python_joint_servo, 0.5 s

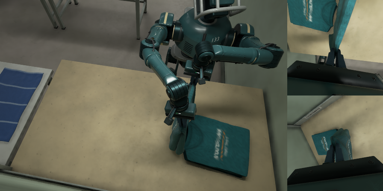R joints 114 8 -92 40 -68 90 42, 619 -54 1172, 19 29 -94, -9 -95 -31, 6. L joints 124 6 -89 78 -59 103 70, 402 -26 1172, 1 5 -100, -9 -99 -5, 7. Torso joints 364. Base. Camera 923 -162 1934, -47 -9 -88, -20 98 1
right.servo_j([1.987, 0.147, -1.599, 0.702, -1.191, 1.574, 0.736])
right.gripper.move(0.006)
left.servo_j([2.161, 0.110, -1.554, 1.362, -1.030, 1.801, 1.218])
left.gripper.move(0.007)
torso.move(0.364)
base.move(0.000, 0.000, 0.000)

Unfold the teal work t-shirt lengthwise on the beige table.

right.servo_j([1.980, 0.143, -1.603, 0.696, -1.197, 1.564, 0.729])
right.gripper.move(0.000)
left.servo_j([2.151, 0.109, -1.559, 1.359, -1.034, 1.798, 1.212])
left.gripper.move(0.000)
